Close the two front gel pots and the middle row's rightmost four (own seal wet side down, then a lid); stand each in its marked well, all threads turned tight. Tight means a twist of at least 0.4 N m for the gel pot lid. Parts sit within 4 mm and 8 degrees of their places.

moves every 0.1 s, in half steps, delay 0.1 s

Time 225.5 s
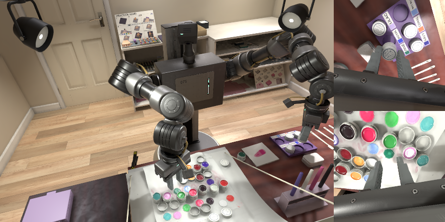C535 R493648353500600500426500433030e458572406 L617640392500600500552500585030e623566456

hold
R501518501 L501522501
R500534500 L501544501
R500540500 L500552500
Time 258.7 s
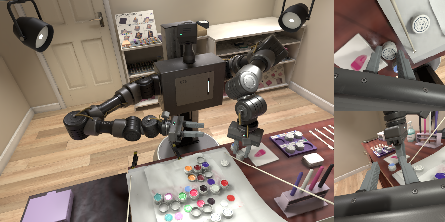C535 R524632402598500480480502402041e393627417 L558652386499600501415499552030e591572440

hold
hold
hold
L500506500
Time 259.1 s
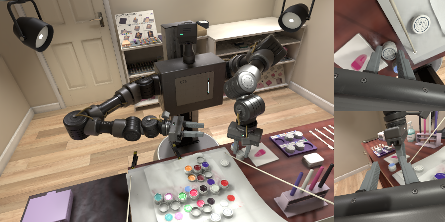C535 R524632402598500480480502402041e393627417 L558652386500600500415500552030e590572440

L500508500500508500500
L500508500500544500500
L500508500500584500500
L500508500500610500500
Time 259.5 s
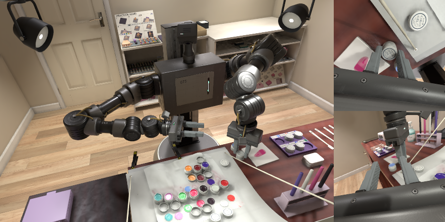C535 R524632402598500480480502402041e393627417 L558652386500600500426500567030e590572441

L500508500500616500500
L500508500501616501500e484478515
L499508501501616501500e488486511
L500508503500616500500e494496503
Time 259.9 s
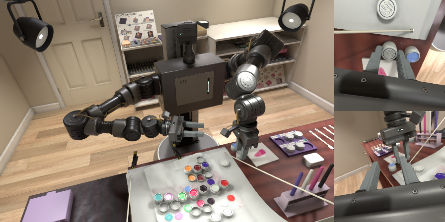C535 R524632402598500480480502402041e393627417 L558652386500600501496499600030e588568443

L500508503500618500500e503504497
L501508501500616500500e503502497
L500508500501616501500e500502497
L500508500501616501500e501504496
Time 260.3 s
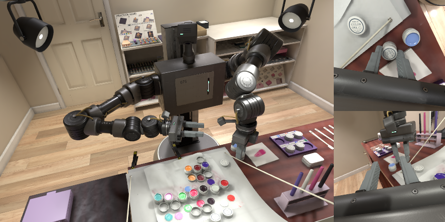C535 R524632402598500480480502402041e393627417 L558652386500600500569500573030e587567444

L500508500500616500500e503504497
L501508501500614500500e501502499
L501508501501616501500e500502500
L501508501501616501500e501502499
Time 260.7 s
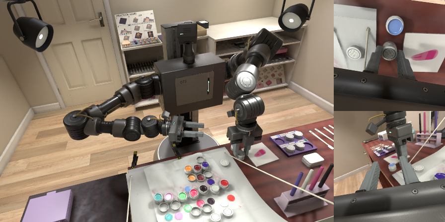C535 R524632402598500480480502402041e393627417 L558653386500600500600500501030e587567444

L500508500501616501500e504506496
L500508500500616500500e503506494
L500508500500616500500e500504497
L500508500501614501500e500502500
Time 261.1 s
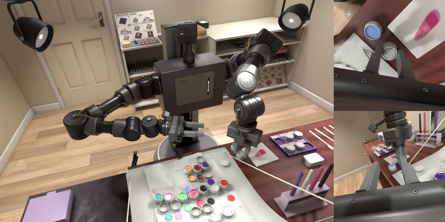C535 R524632402598500480480502402041e393627417 L558653386500600500570500429030e587567444

L500508500501616501500e500504497
L500508500501618501500e501504496
L500508500500608500500e503504497
L500508500500572500500e503504497
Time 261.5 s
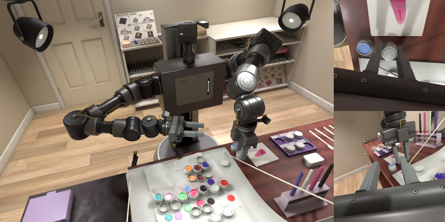C535 R524632402598500480480502402041e393627417 L558653386500600500498500400030e587566444

hold
hold
hold
L500498500
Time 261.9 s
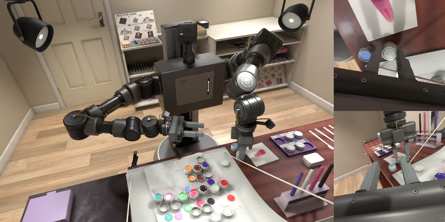C535 R524632402598500480480502402041e393627417 L558653386500600500477500403030e587567444

L500488500501494501500
L499480504500458500500
L495478512500416500500
L494478516500392500500
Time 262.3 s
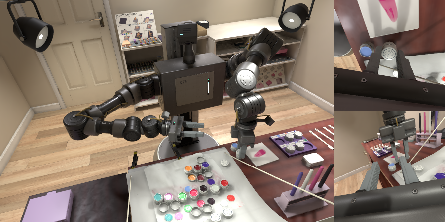C535 R524632402598500480480502402041e393627417 L558650387500600500495500400030e588566444

L495480514500386500500
L495480514501384499500
L495480514501386499500e504502498
L492478515500386500500e503494506
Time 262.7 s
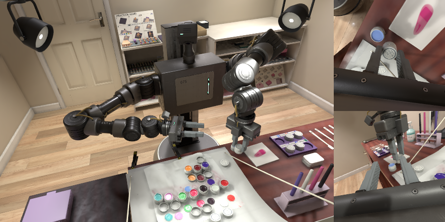C535 R524632402598500480480502402041e393627417 L557646390500600500569500427030e591567444

L494480516500388500500e502488510
L494480516500386500500e499484513
R504502498 L494478516500386500500e496480513
R525512496 L492480515500386500500e495480514
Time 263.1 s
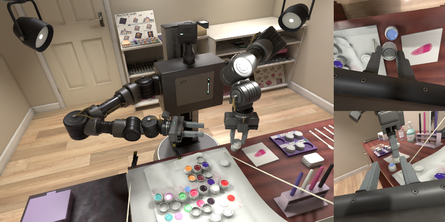C535 R524632402598500480480502402041e393627417 L555642393500600500600500498030e591565445

R552522490 L494480513500386500500e496484513
R574530484 L494480513500386500500e496486510
R584532482 L496480513500386500500e498486511
R586528483 L496486510500384500500e496488510
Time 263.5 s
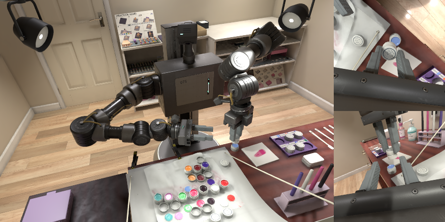C535 R538638399598500480480502402041e407632407 L554637396500600500564500577030e591561449

R581522485 L499496504501384501500e499498501
R570514485 L500500500501386501500e499500499
R557508487 L501500499500386500500e499500499
R543502491 L500500500501386499500e497500500
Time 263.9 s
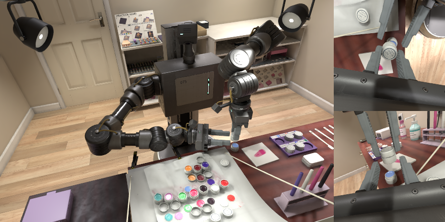C535 R551641397598500480480502402041e419635401 L554637396500600501499499600030e590561449

R532500494 L499500501500386500500e499500499
R518500498 L500500500500386500500e501500499
R507500498500500500460 L500500500500392500500e503502497
L500500500500428500500
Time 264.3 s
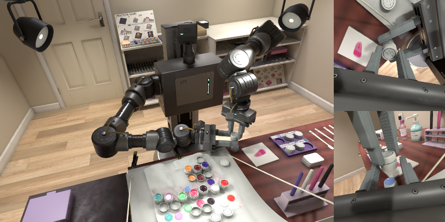C535 R557641396598500480480502402041e426636398 L554637396500600500428500569030e590561449

L500500500
hold
hold
hold
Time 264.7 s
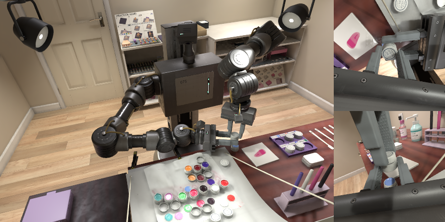C535 R557641395598500480480502402030e426636398 L554637396500600501415499552030e591561448

hold
hold
L500500500500542500500
L500500500500586500500
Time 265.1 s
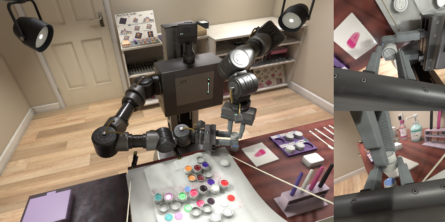C535 R557641395598500480480502402030e426636398 L554637396500600501416499554030e591561448

L500500500500608500500
L500498500500612500500e485476522
L500498500499610501500
L500500500499612501500
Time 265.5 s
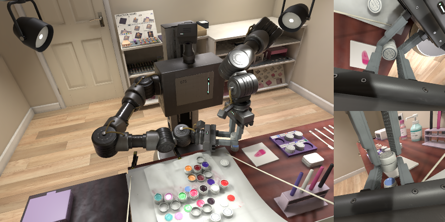C535 R557641395598500480480502402030e426636398 L554637396500600501475499597030e588558451

L500500500500612500500
L500500500500610500500
L500498500499610501500
L501498501499610501500
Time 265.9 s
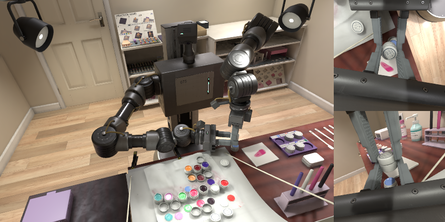C535 R557641395598500480480502402030e426636398 L554637396500600501550499586030e585554455

L501500501500610500500e496496507
L500500500500612500500e501502499
L500500500500612500500e504504498
L501498499500610500500
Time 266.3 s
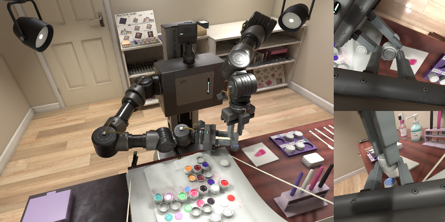C535 R557641396598500480480502402030e426636398 L554637396500600501596500526030e584553456

L501498501501612501500e500498503
L500498500501610501500e504500498
L500500500500612500500e506502497
L503500500500610500500
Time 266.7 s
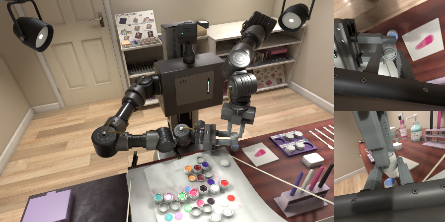C535 R557641396598500480480502402030e426635398 L554637396500600501587500451030e584553456

L501500501501610501500e500500503
L501498501501612501500e501502499
L500500500500612500500e503502497
L501500499500606500500
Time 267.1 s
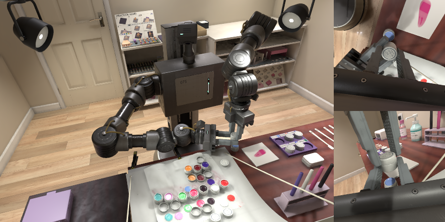C535 R557641395598500479479503402030e426636398 L554637396500600500529500404030e585553456

L501500501500570500500
hold
hold
hold
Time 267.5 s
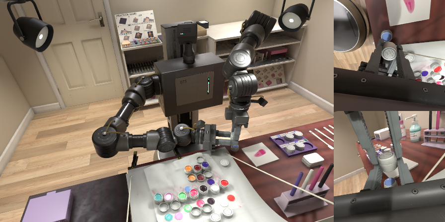C535 R557641395598500479479502402030e426636398 L554637396500600500490500401030e584552457

L500500500501526499500e503506494
L500498500501550499500
L500500500500562500500e503504497
L499500501500560500500
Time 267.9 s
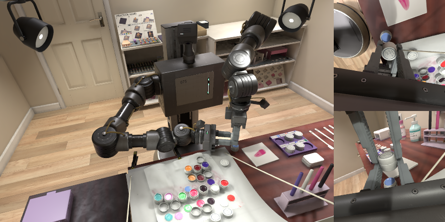C535 R557641395598500478478502402030e426636398 L554637396500600501470501405030e584553456

L499500501500540500500
L501498501500520500500
hold
hold
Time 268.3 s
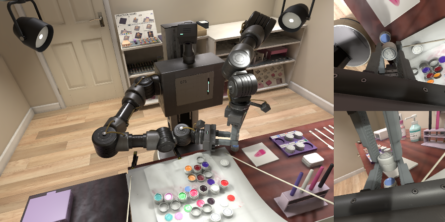C535 R557641395598500479479502402030e426636398 L554637396500600500450500413030e584553457

hold
R499500501500496500514
hold
hold
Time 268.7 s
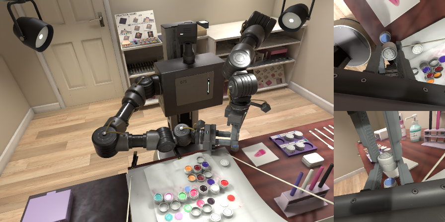C535 R557641395598500479479502402030e426636398 L554637396500600500450500413030e584553457

hold
hold
hold
R490498502
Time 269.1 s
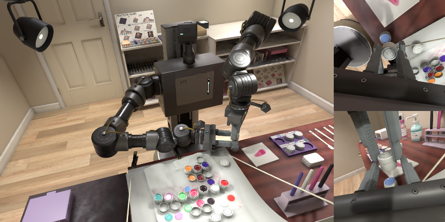C535 R557641396598500480480502402044e426636398 L554637396500600500448500414030e584553457

R473498506
R450494511
R430486515
R420468517e420464538 L506500500500476500500
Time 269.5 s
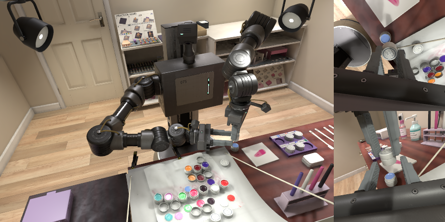C535 R550640397598500480480502402044e421635400 L554637396500600500449500414030e584553457

R423446516 L517500499500434500500
R435448500503502503500 L538502500500402500500
R450474468507506507500 L564502498500390500500
R465500444518514519500 L585504499500390500500
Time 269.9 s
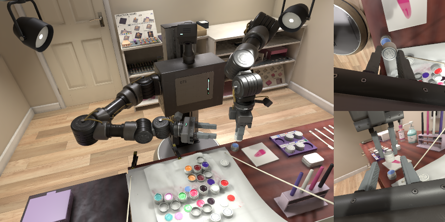C535 R535632398598501479479503402044e405627408 L559637396500600500494500400030e588554455

R470514435533524532500 L603504496500388500500
R469516439543534542486 L617504499501390499500
R464518438548538546500e530372500 L629504498501388499500
R462518438548540549500 L633506496500388497500
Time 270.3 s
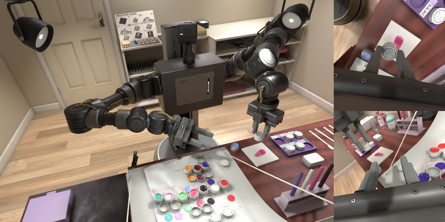C535 R528635384587533465457520412030e404606410 L584638396499600501573501432030e608558455

R460518440549540550500 L634506495500390497500
R458518443549540550500 L633506496501388499500
R458516445549538550500 L624504497500390500500
R456516447549538550500 L610504497500388497500e543520509
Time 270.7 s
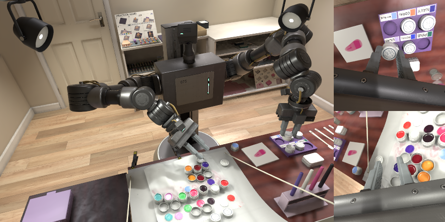C535 R520638374564567462431527433030e413590410 L607639395499600501600501494030e620562456

R458514451548538549500 L596504498500390497500e527514506
R457514453548540549500 L575502498500390497500e516508503
R460514455549538547500e642448489 L551500498501390499500e513512501
R463518458548536546500e661456495 L528500499500412500500e508510497
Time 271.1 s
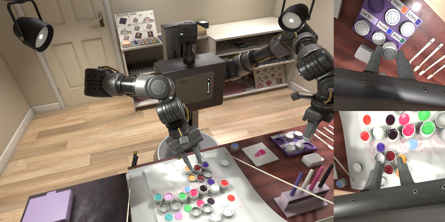C535 R511640363528593476409518463030e433576408 L625640395500600501576500566030e627566458

R461522459545534543500e676472500 L513502498500452500500e506506497
R471524466531524531500e646496500 Le501502499
R485532478515512516500
R494532489
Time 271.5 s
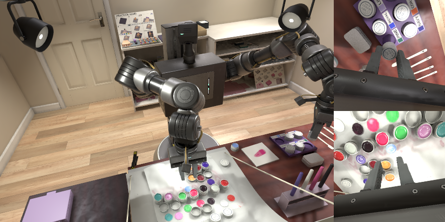C535 R505645356501600500401501485030e464570408 L628640394499600501552500586030e628567457

R496520496
hold
hold
hold
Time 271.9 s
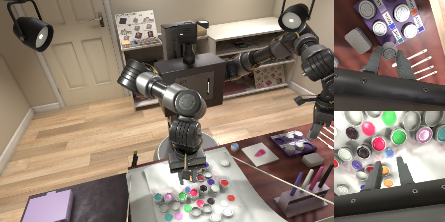C535 R504648355500600500401500486030e466572406 L627640394500600501552500585030e628567457

hold
R500518500500502500500 L499520501
R497534500 L499542501
R497540500500502500500 L500552500
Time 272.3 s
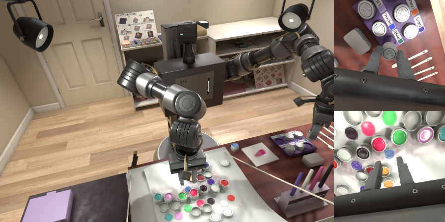C535 R504650355500600500401500486030e466573406 L627642395500600501552500585030e629568457

R500530500 L499544499
R500520500 L500532500
R500512500 L499522501
L500512500
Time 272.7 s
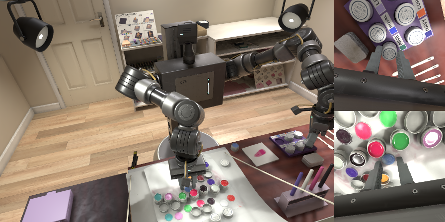C535 R504656355500600500401500487030e464576404 L627651394500600501552500585030e633573456

L500504500500500500510
L500500500500500500507
L500500500
hold
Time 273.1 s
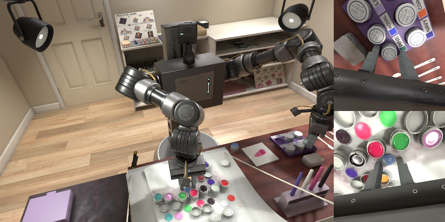C535 R504656355500600500401500487030e464577404 L627652395500600501552500585040e634573456

hold
hold
hold
hold
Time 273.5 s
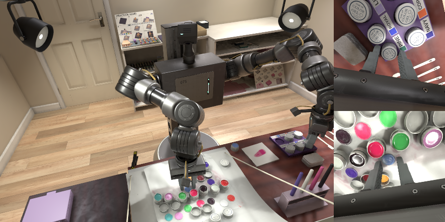C535 R504656355500600500401500487030e464577404 L627652395500600501552500585037e634573456

L500480500
L499460499
L492440500
L480436501499498501500e465458509
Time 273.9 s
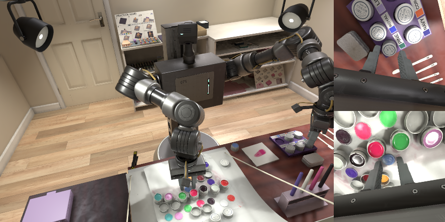C535 R504656355500600500401500487030e464577404 L627647394500600500552500585037e632572457

L460442499497484516500e485466519
L442456499497466533500
R500504500 L432470500498454547500
L428478499500450554500
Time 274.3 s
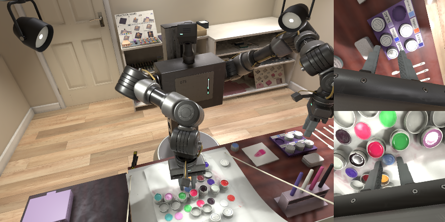C535 R504656355500600500401500487030e464577404 L618636394486599497538508592037e630566460

L426482498504450555500
L426482498508452556500
L426482498513452557500
L428482499516454560500
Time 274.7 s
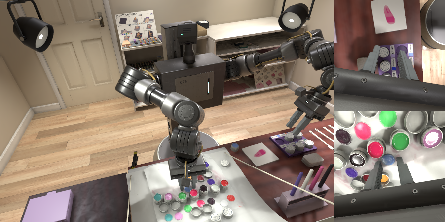C535 R504656355500600500401500487030e464577404 L603632394453587489501512599037e645576464

L428480499520458561500
L429478501524462563500
L431478499527466562500e546602512
L431478499530470562500
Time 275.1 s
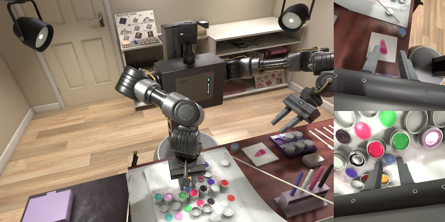C535 R504656355500600500401500487030e464577404 L589628394425564483471492595037e658595467

L432476500533474562500
L433476499536476565500
L435474500537480566500
R500504500500500500493 L438476500536486565500
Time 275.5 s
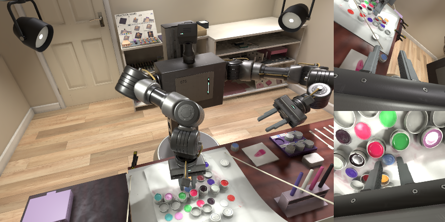C535 R504656355500600500401500487030e464576404 L575623394408532479466457583037e663616468

L446476500532492556500
L455482499529494548500
L473488500518498530500
hold
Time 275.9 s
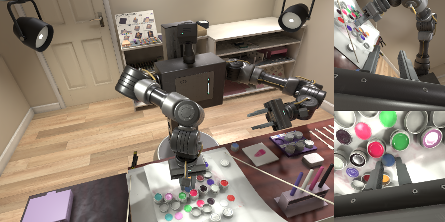C535 R504656355500600500401500487026e464576404 L565619394403503477482430569037e661635466

hold
L500500500499498501500
hold
hold
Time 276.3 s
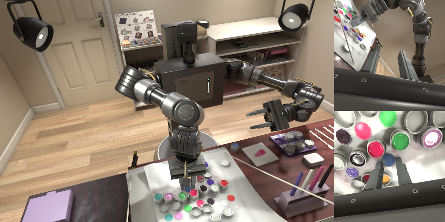C535 R504656355500600500401500487026e464576404 L564618394403500477483429569037e661639466

hold
hold
hold
L499502499
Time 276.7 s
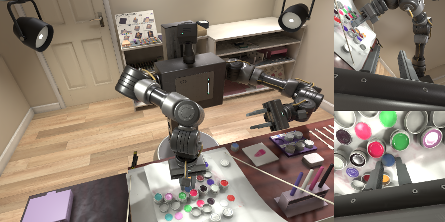C535 R504656355500600499401500487026e464576404 L564618394403500476483429569037e661639466

hold
hold
hold
R500500500
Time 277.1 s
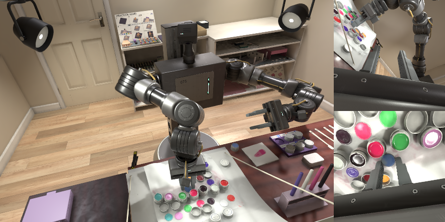C535 R504656355500600499401500487026e464576404 L564619394403500476483429569037e661639466

R500496500 L499500499
R500490500
R500484500
R499472501
